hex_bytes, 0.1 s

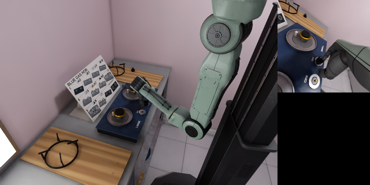R 47 748 891, 1 100 7, 46 -6 89, 24, tips 19 25 148, 20 83 148, 8 52 90, -13 48 79. Base. Camera 865, 1 61 80, 100 -1 0

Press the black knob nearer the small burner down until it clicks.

8007FC7F6800800800C39800800800800800800800800800800800800800800800
